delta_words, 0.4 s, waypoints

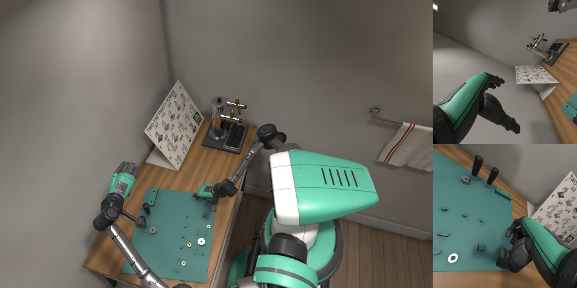R -37 1245 686, -2 100 1, -90 -2 44, 15, tips 17 26 106, 17 68 107, 6 44 74, -10 40 66, -21 39 60. L -310 922 592, -25 76 60, -39 49 -78, 96, tips 15 12 123, 21 -106 124, 4 -106 125, -13 -107 122, -28 -104 102. Base. Camera 2084, 1 76 65, 100 -2 0

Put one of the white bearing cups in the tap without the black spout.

R right 30 down 30 near 101 cw 2 tipright 1t500500500i500500500m500500500r500500500l500500500 L right 0 B500500500
